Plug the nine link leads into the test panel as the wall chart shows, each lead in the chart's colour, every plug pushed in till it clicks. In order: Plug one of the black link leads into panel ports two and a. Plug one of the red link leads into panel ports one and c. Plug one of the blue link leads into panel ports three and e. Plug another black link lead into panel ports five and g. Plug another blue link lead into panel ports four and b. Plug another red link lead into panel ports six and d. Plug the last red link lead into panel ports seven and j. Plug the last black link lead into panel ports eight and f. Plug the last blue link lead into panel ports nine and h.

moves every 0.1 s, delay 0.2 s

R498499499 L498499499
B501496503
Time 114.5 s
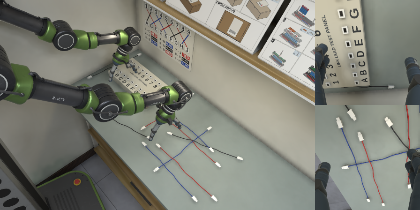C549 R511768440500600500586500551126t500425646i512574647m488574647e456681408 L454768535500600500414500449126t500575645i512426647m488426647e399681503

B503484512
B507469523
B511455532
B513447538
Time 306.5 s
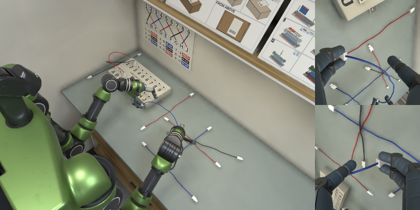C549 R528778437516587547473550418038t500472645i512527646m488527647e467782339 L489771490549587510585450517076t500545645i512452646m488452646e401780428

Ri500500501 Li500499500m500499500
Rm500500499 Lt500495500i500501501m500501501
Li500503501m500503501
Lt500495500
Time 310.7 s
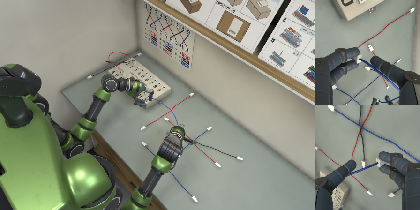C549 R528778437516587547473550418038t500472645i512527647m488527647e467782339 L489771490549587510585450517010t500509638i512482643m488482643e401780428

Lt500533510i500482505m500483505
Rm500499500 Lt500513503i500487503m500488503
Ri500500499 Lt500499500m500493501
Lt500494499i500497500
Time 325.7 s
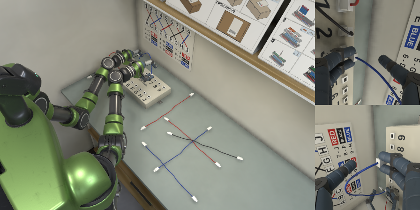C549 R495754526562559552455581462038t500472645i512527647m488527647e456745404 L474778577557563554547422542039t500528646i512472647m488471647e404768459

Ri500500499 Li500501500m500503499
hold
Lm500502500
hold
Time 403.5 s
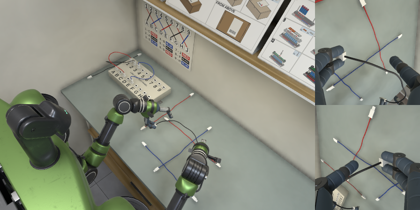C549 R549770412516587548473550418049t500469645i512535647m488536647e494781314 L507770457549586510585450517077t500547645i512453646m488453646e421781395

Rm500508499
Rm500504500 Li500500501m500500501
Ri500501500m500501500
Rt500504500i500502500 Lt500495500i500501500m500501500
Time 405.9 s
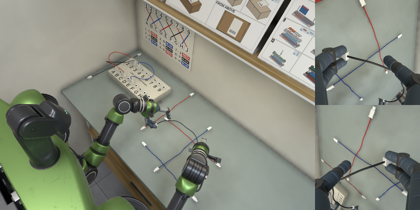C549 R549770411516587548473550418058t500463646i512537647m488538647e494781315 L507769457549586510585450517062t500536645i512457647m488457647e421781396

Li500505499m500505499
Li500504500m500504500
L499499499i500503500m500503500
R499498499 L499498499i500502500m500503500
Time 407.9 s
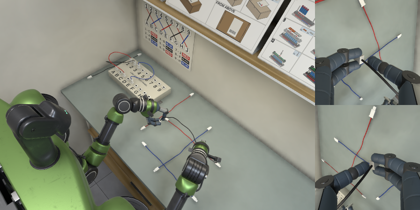C549 R549769412516587548473550418001t500496635i512514642m488515642e494781315 L507769458549586510585450517001t500504636i512486641m488486642e421781396

Rt500489503i500512503m500511503 Lt500533510i500482506m500482506
Rt500499500 Lt500513503i500487503m500488503
Ri500504500 Lt500499500m500493501
Ri500501499m500499500 Li500497500m500497500
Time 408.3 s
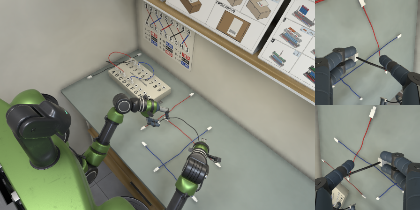C549 R549769412516587548473550418046t500468646i512531648m488532648e494781315 L507769458549586510585450517045t500532646i512471648m488471648e421781396

Ri500499499 L500498499t500495499i500500499m500500499
R500498499i500498499m500496499 Li500502499m500503499
Ri500497499m500496499 L500497499i500504499m500504499
Ri500496499m500495499 L499498499i500504499m500505499
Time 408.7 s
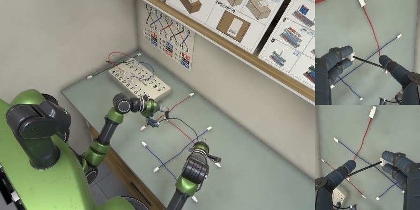C549 R549769412516587548473550418044t500471646i512532648m488533648e494781315 L507769458549586510585450517044t500528646i512467648m488467648e421781396

Rm500496499 Li500505499m500505499
R499499499i500497500m500496499 Li500504499m500505499
Rm500497499 Li500504499m500504499
Ri500498500m500497499 Lm500503499
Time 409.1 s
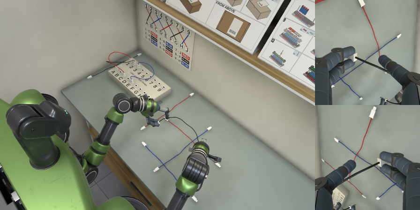C549 R549769411516587548473550418040t500471646i512528647m488528647e495781315 L507768458549586510585450517039t500528646i512472647m488472647e421781396

hold
Li500501500
hold
R497494502501499499500m500499500 L500494499501500499500
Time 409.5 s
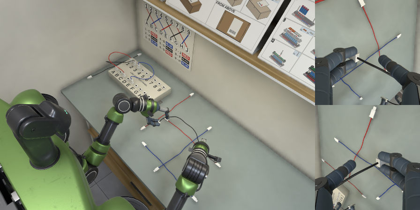C549 R549768411516586548473550418038t500471646i512526647m488526646e495781315 L507768458549586510585450517036t500528646i512475646m488474646e421781396

R492484506503498498500i500501500 L501483498504501497500
R485474513506493495500 L502473500506501495500
R476468519510485491500 L501468506508500493500
R470469523513478488500m500500501 L499468514508498492500i500499500
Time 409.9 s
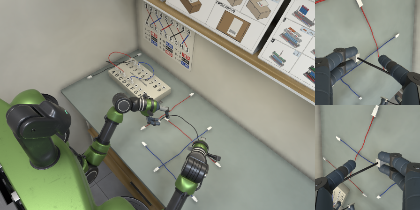C549 R548766413516585549475552418038t500471646i512526647m488526646e495781316 L507766457551585512584448516036t500528646i512475646m488475646e421781396

R466472524516474486500i500501500 L497471522508497491500m500500501
R465477524518473486500 L496475528507496491500
R466480523521474487500i500501500 L495478533507496491500i500499501
R468483524524478490500i500501500 L494480538507495492500
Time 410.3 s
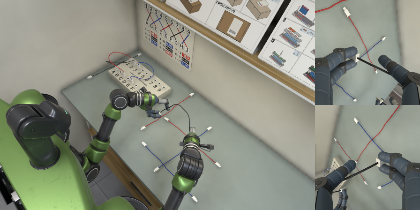C549 R539756420514576564501565424038t500471646i512526647m488527647e495781317 L507756462558579520579440512036t500528646i512474646m488474646e423781399

R471486525526482493500 L493483543506494492500
R474488529527487497500i500501500 L491484549506493492500
R476490534527493502500m500500499 L490486556506492491500
R477493541525499507500i500501500 L488488562506491491500
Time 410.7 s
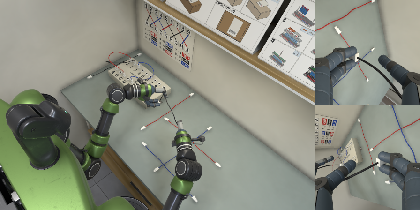C549 R528750429503555583526580446038t500471646i512527647m488527647e492781313 L506749475563572529572432512037t500528646i512474647m488474647e424780403

R479496548521505511500 L487490568505491491500i500500499m500500499
R480499555515509514500 L486493572504490491500
R481502560509513517500i500501500 L485496574503490492500
R482505562504515518500 L485498573502489492500i500499500
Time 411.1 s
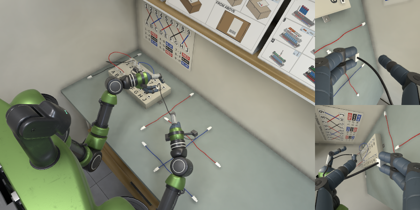C549 R521748444499531595520593470039t500471646i512527647m488527646e490782313 L502745496567564539564424514036t500528646i512474647m488474647e424778411

R483506562501518519500 L485501571501490493500
R484506561500520518500 L485503568500490494500
R485508561498522518500 L486506566500490495500
R484510562495523516500 L486509564499490495500
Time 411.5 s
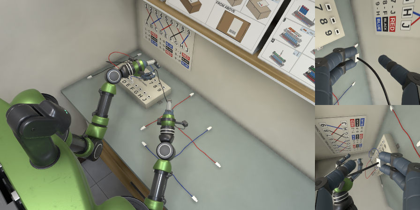C549 R515750464510527596496596473039t500471646i512527647m488527646e490779324 L498745521567557547555419519037t500528646i512474646m488474646e425774421

R483513565491524514500 L486513563497490496500
R481514565487523509500m500499500 L486516558496490496500
R481513562484521504500 L487517551495491497500m500500501
R481511557481517500500 L489518541495493498500
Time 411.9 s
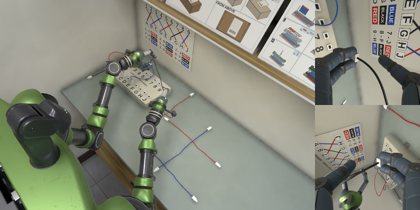C549 R511754485528536589472592472039t500471646i512527647m488527646e487772343 L493749542565555553548417527037t500528646i512474646m488474646e425768431

R483509550480513498500 L492517531495495500500
R486507541481509498500 L494516522496496500500
R490506531485504499500 L495513515496497501500
R493504520489501499500 L497510509497498501500
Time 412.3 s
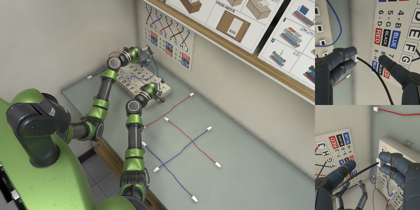C549 R505759504543553573465585460039t500471646i512527647m488527646e480755367 L489755557562557554544418535037t500528646i512474646m488474647e426763439

R497502510
R499500503497500500500 L500501500i500500501
Lm500500499
hold
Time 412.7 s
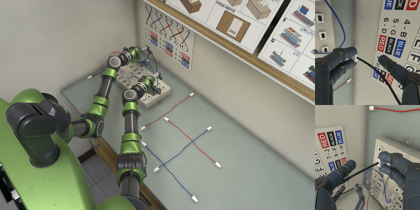C549 R503761511546561565465580451039t500471646i512527647m488527646e478740379 L488759560561559554544419539037t500528646i512474646m488474647e426761442

Ri500500499m500499501
Ri500500499
Ri500499500 Lm500501500
Ri500500501m500499500 Li500500499
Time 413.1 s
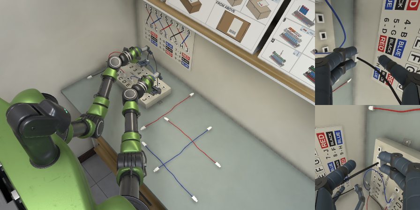C549 R503761511546561565465579450039t500471646i512527646m488527647e477739379 L488759560561559554544419539037t500528646i512474647m488473646e426761442

R501498497 L500498498
hold
hold
R500498498
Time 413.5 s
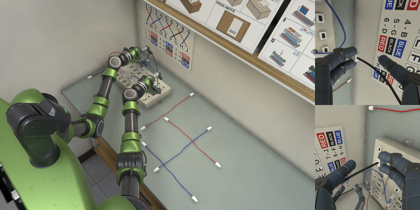C549 R503761511546561565465579450038t500471646i512527647m488527647e478739379 L488759560561559554544419539037t500528646i512474646m488474646e426761442

Rm500500499
hold
hold
hold
hold
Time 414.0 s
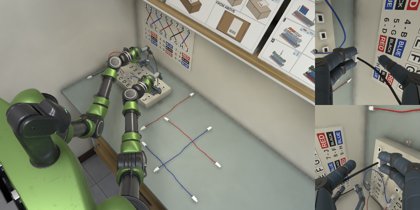C549 R503761511546561565465579450038t500471646i512527647m488527647e478740379 L488759560561559554544419539037t500528646i512474646m488474646e426761442

L499505500
L498512501499500500500
L498519502
L498520502
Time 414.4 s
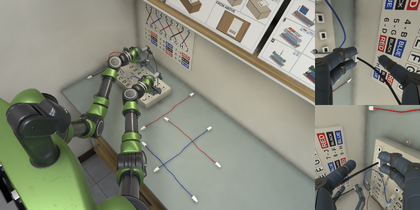C549 R503761511546561565465579450038t500471646i512527647m488527646e478740379 L488759560561559554544419539037t500528646i512474646m488474646e426761442

Ri500501500 L498521502
Ri500501499 L497521502
L497521502i500500501m500500501
L497521502
